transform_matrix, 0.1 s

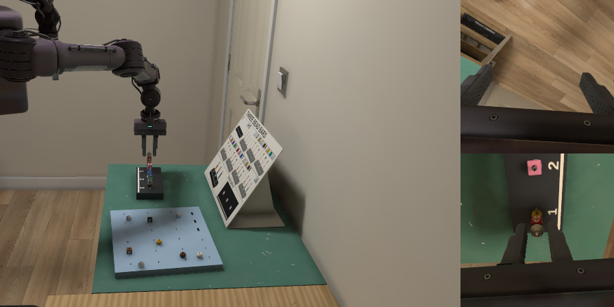R 563 -16 103, 0 0 -100, -91 42 0, 25. L 351 374 319, 0 0 -100, 0 100 0, 110. Base. Camera -267 -1477 764, 59 72 -36, 79 -61 8
right matrix: -0.416 -0.909 -0.003 0.563 -0.909 0.416 -0.004 -0.016 0.005 0.001 -1.000 0.103; gripper: 0.025
left matrix: -1.000 0.000 -0.002 0.351 0.000 1.000 -0.002 0.374 0.002 -0.002 -1.000 0.319; gripper: 0.110
base: 0.000 0.000 0.000

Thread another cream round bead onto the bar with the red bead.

right matrix: -0.417 -0.909 -0.003 0.563 -0.909 0.417 -0.003 -0.016 0.004 0.001 -1.000 0.106; gripper: 0.030
left matrix: -1.000 0.000 -0.001 0.350 0.000 1.000 -0.001 0.374 0.001 -0.001 -1.000 0.320
